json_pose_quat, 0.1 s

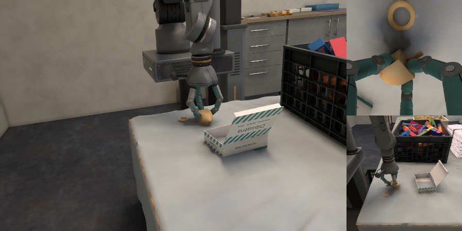R 70 400 35, 0 0 -100, -87 -50 0, 28, tips 0 -27 146, 11 7 141, -20 17 145. Camera 346 1226 356, -20 -91 -35, -97 24 -7
{"arm": {"position": [0.070, 0.400, 0.035], "rotation": [0.001, -0.865, 0.502, -0.001], "gripper": 0.028, "thumb": [0.000, -0.027, 0.146], "index": [0.011, 0.007, 0.141], "middle": [-0.020, 0.017, 0.145]}}

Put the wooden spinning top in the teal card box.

{"arm": {"position": [0.071, 0.400, 0.051], "gripper": 0.013, "thumb": [0.000, -0.015, 0.141], "index": [0.009, 0.005, 0.141], "middle": [-0.011, 0.002, 0.140]}}
